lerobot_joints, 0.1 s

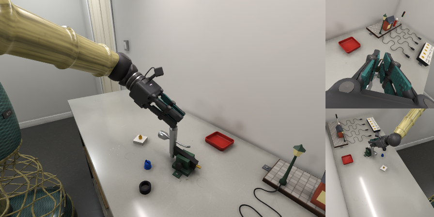R joints 138 47 39 112 -121 -76 -74, 818 -403 1017, 61 -53 -59, -66 -75 0, 12. Torso joints 503. Camera 655 -761 1225, 30 86 -42, 95 -32 1
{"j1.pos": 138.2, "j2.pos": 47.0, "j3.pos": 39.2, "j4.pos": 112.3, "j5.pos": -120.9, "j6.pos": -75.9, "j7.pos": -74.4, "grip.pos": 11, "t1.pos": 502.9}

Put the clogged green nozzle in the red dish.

{"j1.pos": 138.1, "j2.pos": 47.3, "j3.pos": 40.2, "j4.pos": 112.0, "j5.pos": -120.5, "j6.pos": -76.5, "j7.pos": -75.4, "grip.pos": 0, "t1.pos": 503.1}
